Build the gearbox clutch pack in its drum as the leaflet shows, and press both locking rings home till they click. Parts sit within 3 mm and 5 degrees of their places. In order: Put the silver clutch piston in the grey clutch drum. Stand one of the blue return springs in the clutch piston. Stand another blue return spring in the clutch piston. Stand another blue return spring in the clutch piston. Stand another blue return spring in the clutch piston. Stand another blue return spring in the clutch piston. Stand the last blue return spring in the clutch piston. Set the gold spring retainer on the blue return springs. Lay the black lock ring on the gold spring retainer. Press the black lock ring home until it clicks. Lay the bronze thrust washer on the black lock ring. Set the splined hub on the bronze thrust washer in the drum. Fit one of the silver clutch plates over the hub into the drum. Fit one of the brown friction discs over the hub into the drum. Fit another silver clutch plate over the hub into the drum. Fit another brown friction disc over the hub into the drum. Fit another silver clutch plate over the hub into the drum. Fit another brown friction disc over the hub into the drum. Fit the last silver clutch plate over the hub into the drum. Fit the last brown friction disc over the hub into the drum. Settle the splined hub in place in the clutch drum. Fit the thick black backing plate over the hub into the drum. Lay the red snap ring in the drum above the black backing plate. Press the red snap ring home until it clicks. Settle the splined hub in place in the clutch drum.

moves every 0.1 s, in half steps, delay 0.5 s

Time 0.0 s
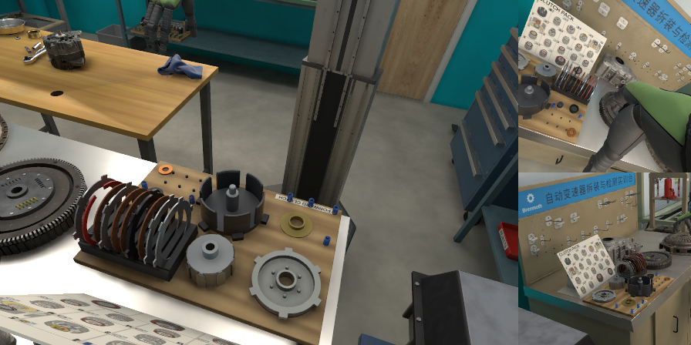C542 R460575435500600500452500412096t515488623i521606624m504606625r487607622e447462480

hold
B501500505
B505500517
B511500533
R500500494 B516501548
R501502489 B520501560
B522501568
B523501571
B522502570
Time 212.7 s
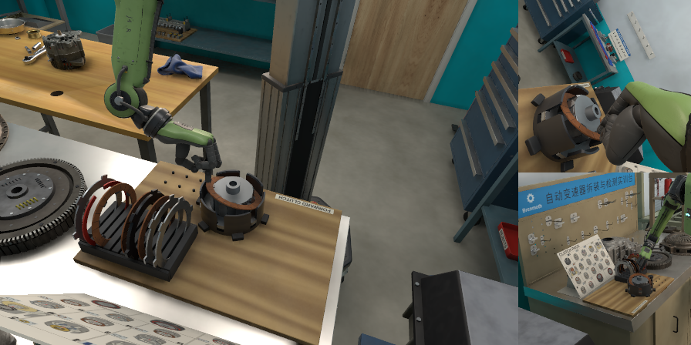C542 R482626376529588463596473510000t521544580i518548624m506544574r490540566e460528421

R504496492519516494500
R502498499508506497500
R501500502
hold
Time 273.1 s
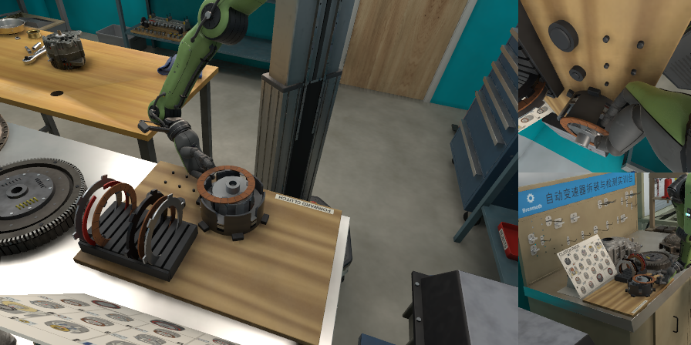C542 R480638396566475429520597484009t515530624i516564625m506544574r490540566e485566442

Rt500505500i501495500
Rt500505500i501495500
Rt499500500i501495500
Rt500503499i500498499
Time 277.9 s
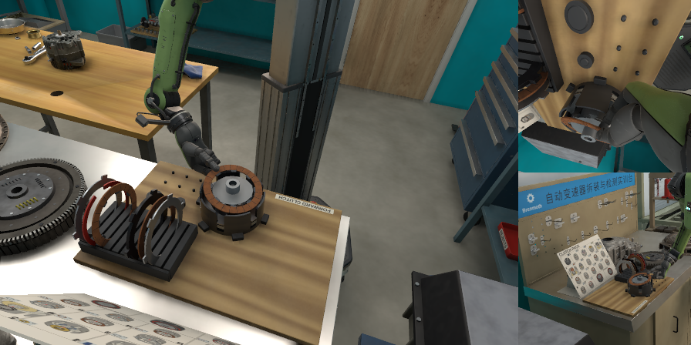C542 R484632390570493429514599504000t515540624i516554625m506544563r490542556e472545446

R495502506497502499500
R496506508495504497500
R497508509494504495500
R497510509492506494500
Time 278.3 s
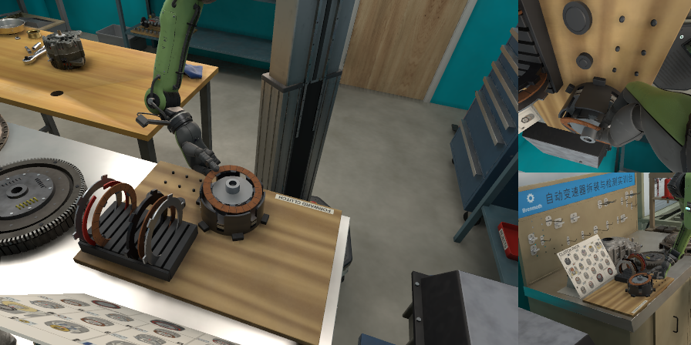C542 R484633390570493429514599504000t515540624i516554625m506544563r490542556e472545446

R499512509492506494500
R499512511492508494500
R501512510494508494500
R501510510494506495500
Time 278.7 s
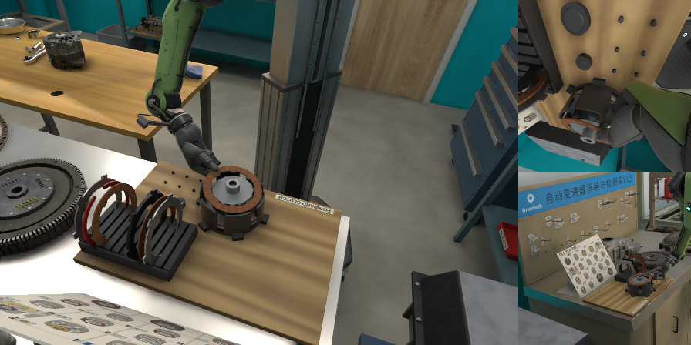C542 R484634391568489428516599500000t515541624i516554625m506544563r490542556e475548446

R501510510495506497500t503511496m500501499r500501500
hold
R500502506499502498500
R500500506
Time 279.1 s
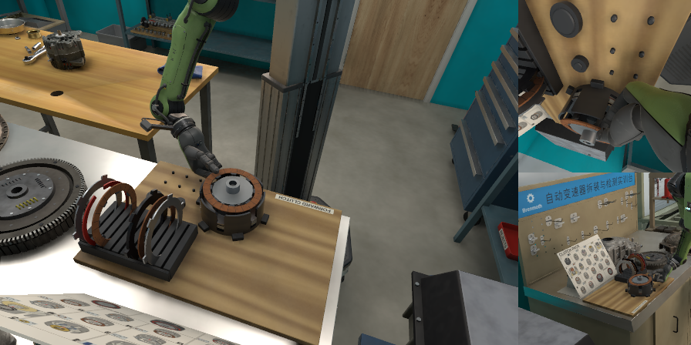C542 R484636391564482425520598494000t515541624i516554625m506544563r490542556e481555445

hold
hold
R498500507501502497500
R496502508
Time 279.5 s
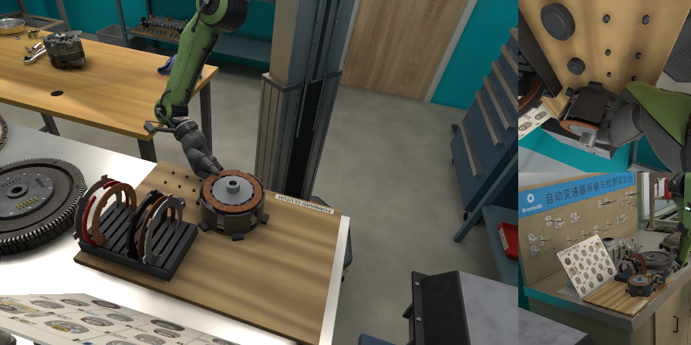C542 R485637392562480424521597491000t515541624i516554625m506545562r490543556e484559443

R496504508504502499500
R495506506504502501500
R495508506505502503500
R498508507505502503500
hold
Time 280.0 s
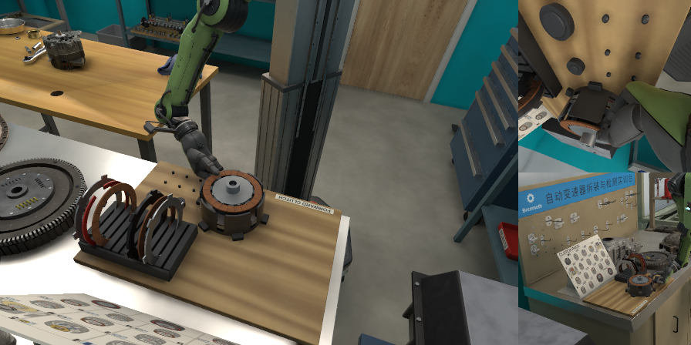C542 R485637392561479424522597491000t515540624i516554625m506545562r490543556e485559443

hold
hold
R495502504506498506500
R492504502512496511500
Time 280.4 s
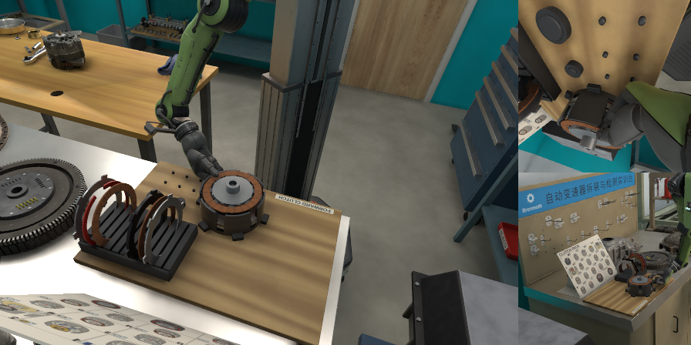C542 R484639391560482422521597493000t515541624i516554625m506545562r490543556e485559443

R491506499518496517500
R490508495524498522500i501492497
R491508497527500525500
R493506498527502525500i501495498
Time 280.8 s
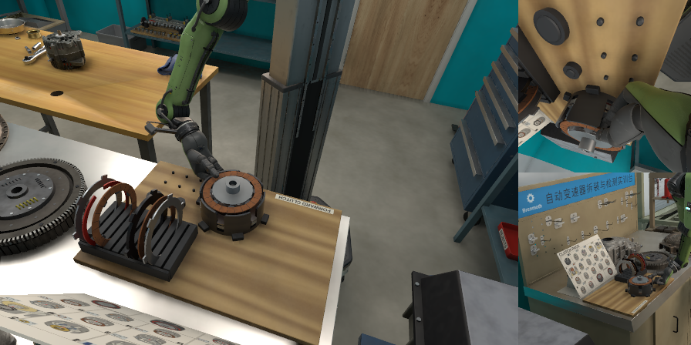C542 R484639391560483422521598495000t515540624i516553625m506545562r490543556e484558444

R497502503526502523500
R500500506521502521500
R500500506512502513500
hold
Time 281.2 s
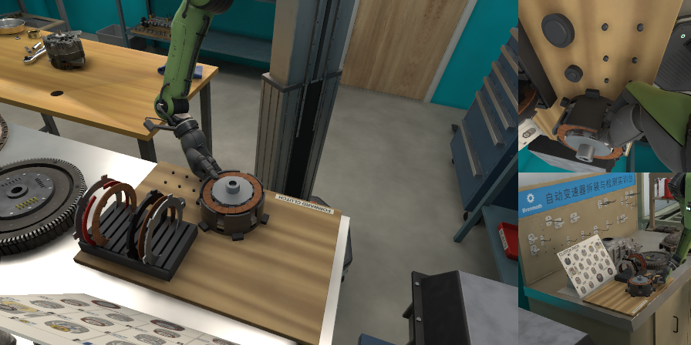C542 R484640391563499422509599507000t516539625i517551625m506545562r490543556e475549447

hold
R497500503
R497500503t501511497i500496499
R497496505503498501500t500503499i500499499
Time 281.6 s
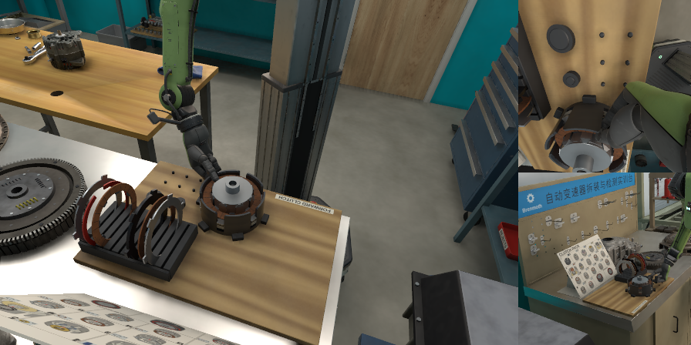C542 R484641391560523424493597524000t516538625i517551624m506545562r490543556e467538448

R495494506t500499500i500501500
R494494508502498499500t500497500i500501499
R491494511499496498500t500496500i500502500
R486496515t501495500i500503500
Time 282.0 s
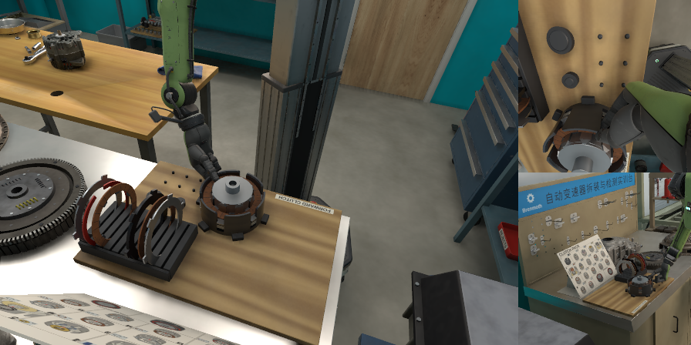C542 R484641391560526424492596526000t516538625i517552625m506545562r490543556e466537448

R485498517t500496500i499506500m500499505r500498504
R482490516499494496500i499505500m500499504r500497506
R483474514498488492500m500499507r500497507
R484454509496478489500m500500503r500499506
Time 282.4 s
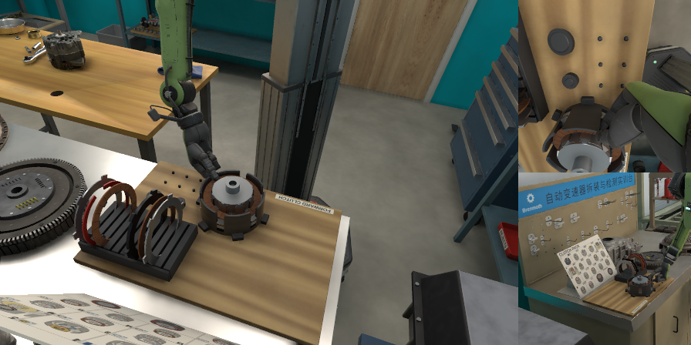C542 R483641392560527425491596527000t515537625i516554625m506545562r490543556e465535447

R486440509495472485500m500500502
R487436506495472483500m500500502
R490444507495476485500
R495466506497486490500m500500502r500500501
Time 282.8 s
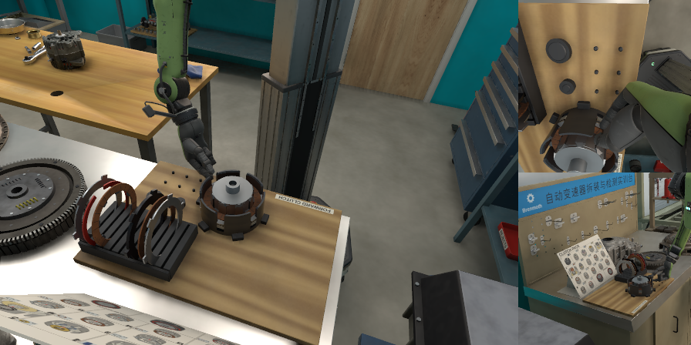C542 R480639396563525426492596526004t515533625i516559625m507544566r490541559e465534448

R499486503m500500502
Rm500500502
Rm500500502
Ri500501501m500500502
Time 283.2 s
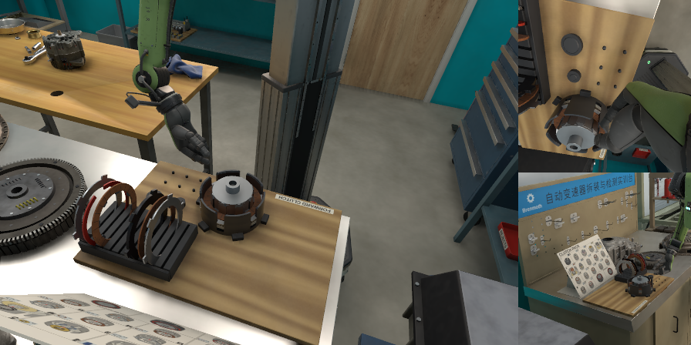C542 R477628398577516438497598522005t515532625i516560625m507544569r490540565e461527444

Rt499496501i500507502m499500506
Rt499482502i500521503m499504522
Rt500467501i503533501m498526543
Rt500462498i507535498m498549545
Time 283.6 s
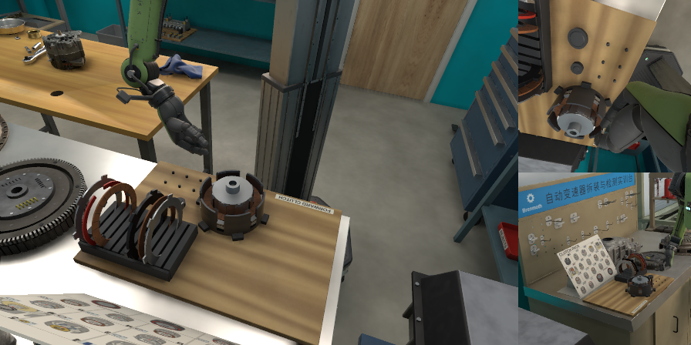C542 R477623399581512443500598521005t515532625i516560625m507543572r490540566e460525442

Rt501472496i508525496m499557528
Rm502537508
Rm502519500
hold
R500500500501502497500t500503501i500495501m501495500
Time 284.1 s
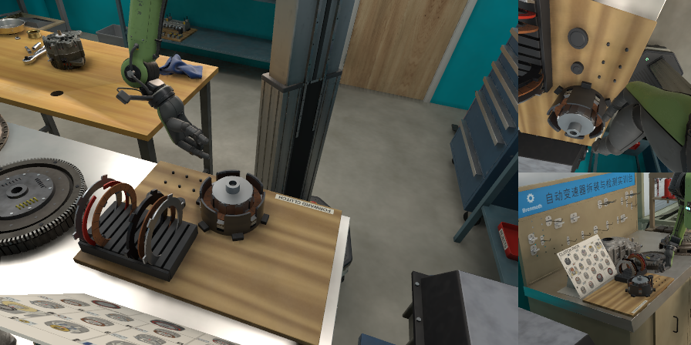C542 R477623399581512443500598521034t514516627i516581628m505548598r490540566e460525442

R497502490508512493500t500511502i500488501m501489500
R493502479519522486500t500511501i500489500m500489500
R493500471529530480500t500512500m500489500
R490500469540536479500t500509499i500493499m500489500
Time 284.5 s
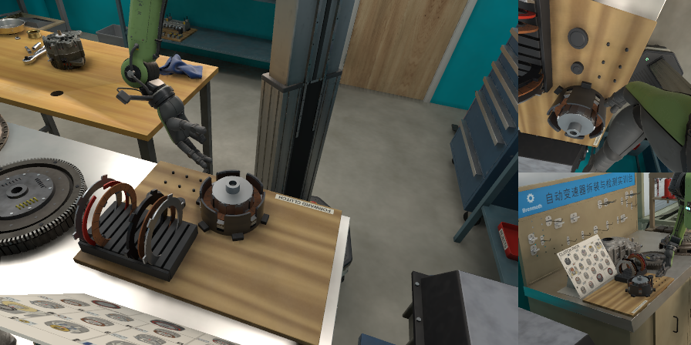C542 R477623399581512443500598521096t515488623i524605625m505603626r490540566e460525442

R490498469542536480500t500510500i500489500m500488500
R490496469542534480500t500513500i500488500m500488500
R492494469542534480500t500512500i500488500m500488500
R492494469544534480500t500510500i500488500m500487500
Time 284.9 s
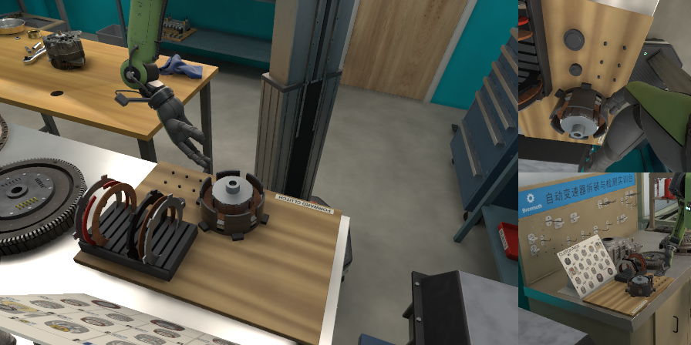C542 R475623396575512435510595529079t515499625i523592626m506595626r490540566e461526440

R490492469544534480500t500509500i500488500m500487500
R490492469543534482500t500509500i500488500m500487500
R493492471543534484500t500510500i500488500
R495490470543534484500t500511500i500494500m500494500
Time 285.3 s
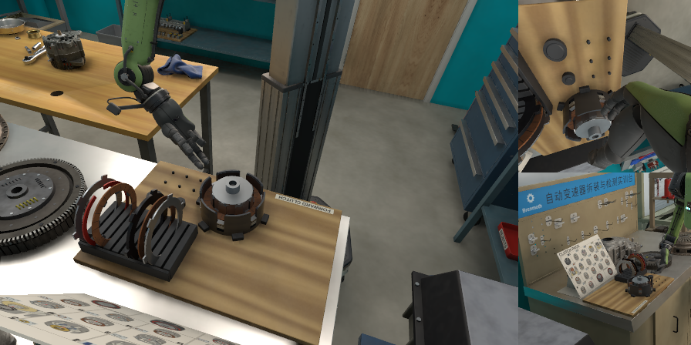C542 R473623389561522424531582548057t515510625i523582625m506582626r490540566e460525436

R495488470543532484500i500497500m500498500
R495486470544532486500t500503499i500497499m500495499r500500499
R495486472544534488500t500502500i500497500m500498500r500501500
R495486472544534488500t500503499i500498499m500498499
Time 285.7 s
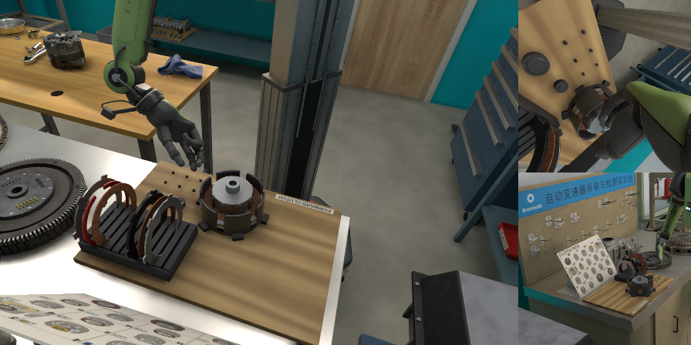C542 R470623383546540420554558560029t515522625i524567626m506565626r490540566e460522430

R495484472543534491500t500507498i499498499m500498498r500500499
R495482472543534491500t499500500i500499500m500500499r500499500
R498480473544534492500t500503500i500498500m500499500r500500499
R499480471544536492500t500505498i500496499m500498499r500500497
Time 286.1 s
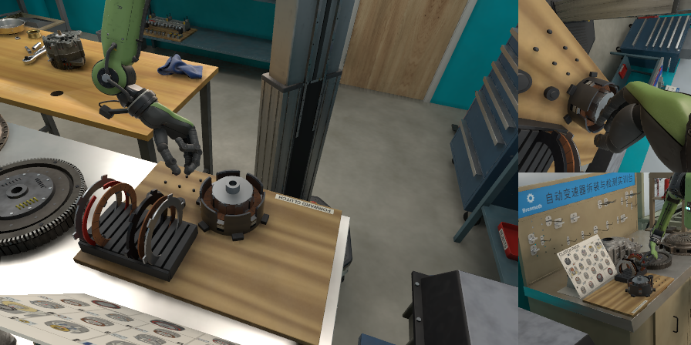C542 R469621376532560427574532559012t515532624i524560625m506559626r490540566e460519422

R499482469542538495500t501508498m500497499
R499484469541540497500t500498501i500503501m500502501r500500502
R500486468540542500500m500504502r500500503
R500486468538542501500
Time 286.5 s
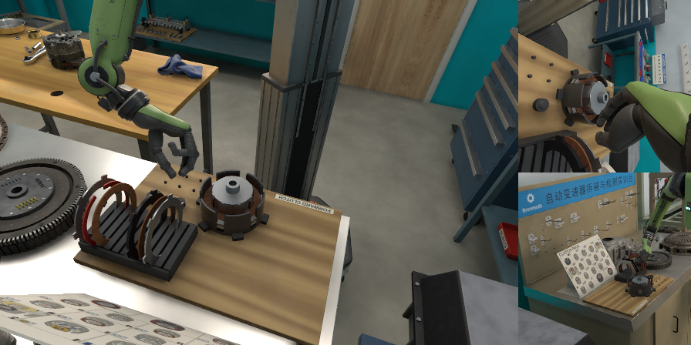C542 R467618371521580443589508545005t515537623i523557625m506556624r490540565e461516415

R502484466539544502500
R502484468537544503500
R502486472531538505500
R502490479525530505500
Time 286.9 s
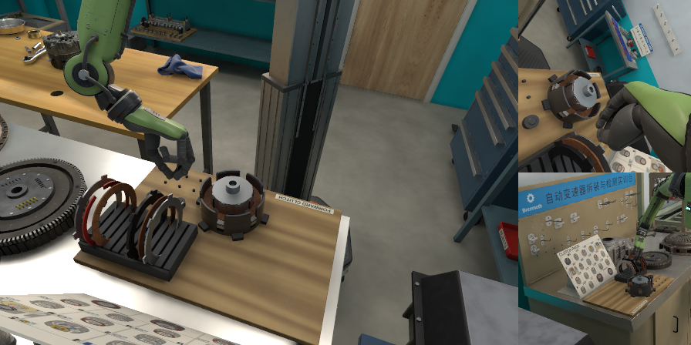C542 R466615366512593466598495519000t516541622i523555624m506555624r490540563e462513408

R501494489516518503500
hold
hold
R500500500
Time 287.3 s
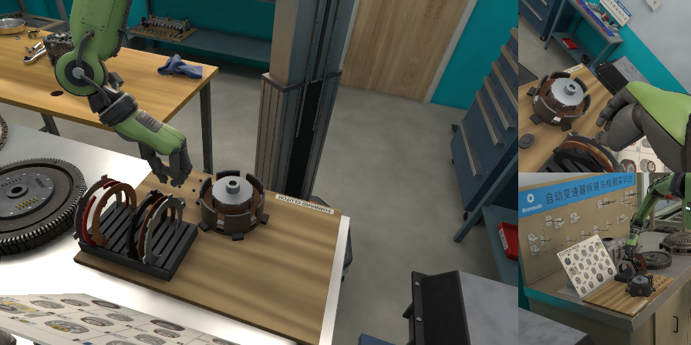C542 R466612359503600491599495486008t515536624i523558625m506559625r490540566e464510402

hold
hold
hold
hold
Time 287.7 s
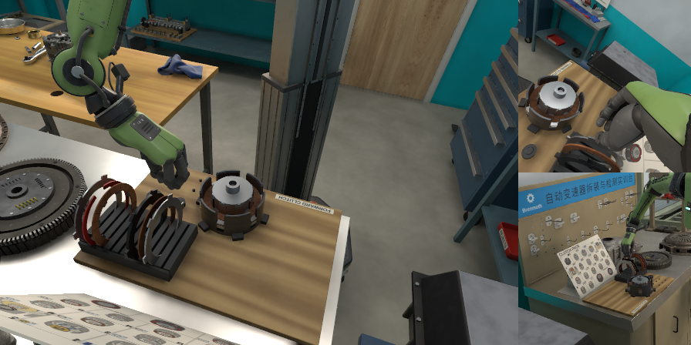C542 R466610357500600503596501471008t515536624i523558625m506559625r490540566e466508398

hold
R502516499490500501500
R502532499480502504500
R502538499478502505500
R502532499478500505500
R502524499483500505500
R504516499489500504500
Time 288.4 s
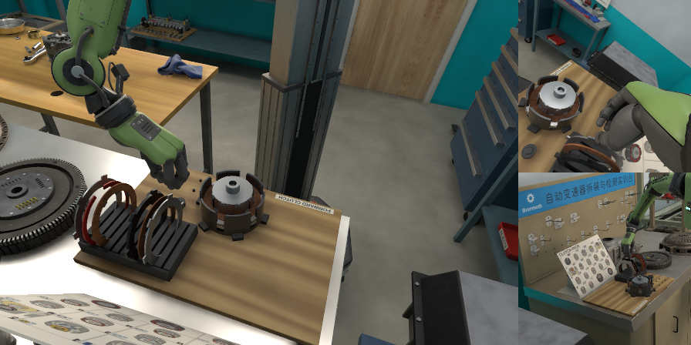C542 R466611357500600502596501471008t515536624i523558625m506559625r490540566e465508399

R508510498
R510504497
R510504497498500501500
R506508498496500501500
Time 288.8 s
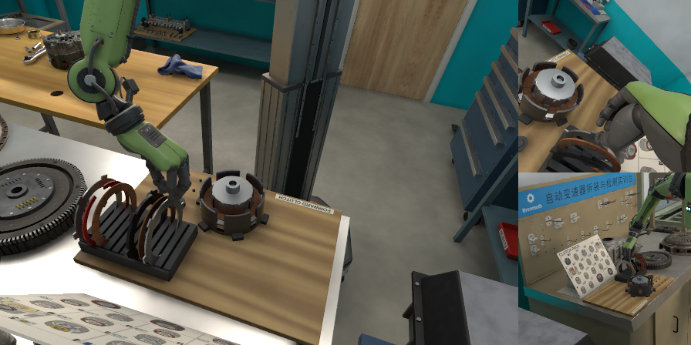C542 R466617356497599489596499470008t515536624i523558625m506559625r490540566e464513404

R504514499490500503500
R502518499489500504500
R500514500490500503500
hold
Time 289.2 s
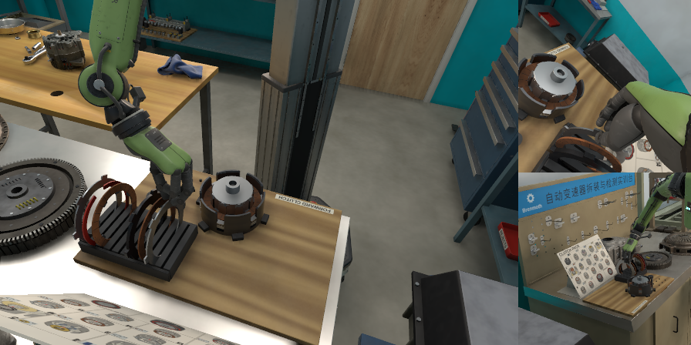C542 R468620356496599483596499470008t515536624i523558625m506559625r490540566e463514406

hold
hold
Rt500505500i500495500m500495500
hold
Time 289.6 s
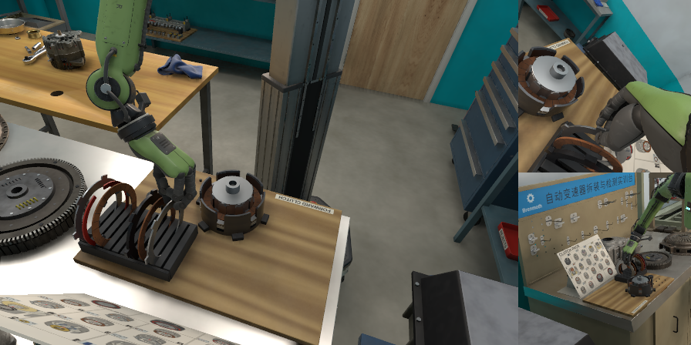C542 R468622355494597478595500470008t515536624i523558625m506559625r490540566e463517409

Rt500501500i500494500m500495500
Rt500502499i500498499m500499499
Rt500506498i500498499m500498499r500500499
Rt501511497i499497498m500497498r500500497
Rt501512496m500496498
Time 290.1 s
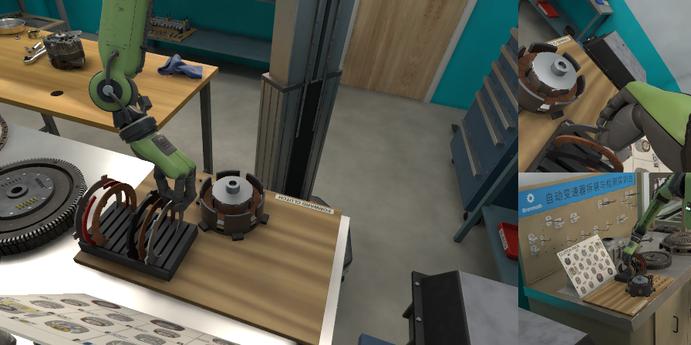C542 R468623355493597476596500470007t515536624i523558626m506558625r490540566e463518409

Ri499496498r500500497
Rr500500497
R501492497504500499500t502520492i498491497m499492496
R498478494511500496500t504532484i497486494m498486492r500500497
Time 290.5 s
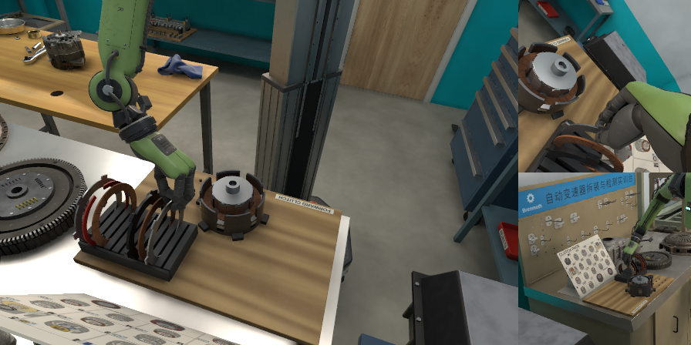C542 R468623355493597476596500470001t515538624i524553625m506553625r490540565e463518409

R495466491517500495500t505537479i496483491m498483489r500501497
R494462494519500494500i496482491
R491458492519500494500t505536479m497482489r500501498
R489452491521500493500i496482491r500501498
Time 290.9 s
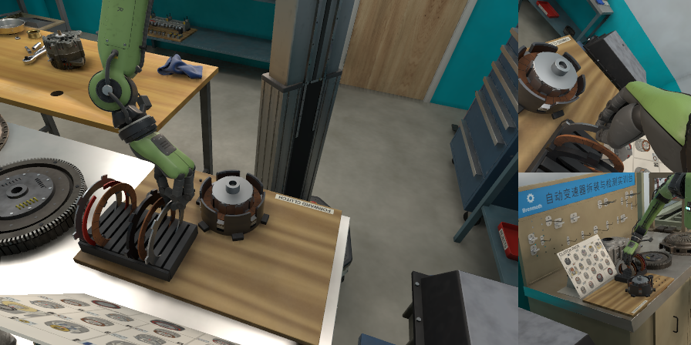C542 R468623355493597476596500470000t515539624i523553625m507553625r490540562e463518409

R494454489517494495500i497481491
R504462486505482496500
R518474484491470497500
R528486483476460497500
